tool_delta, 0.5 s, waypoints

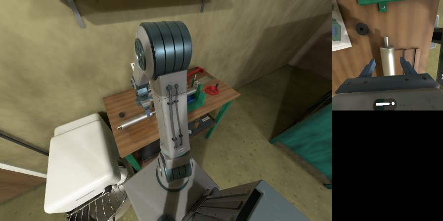R -133 554 470, 0 100 0, 50 0 -87, 72. Base. Head -38 50. Camera 635, 0 76 65, 100 0 0

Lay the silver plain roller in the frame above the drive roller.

R459500514500500501500 B500500500
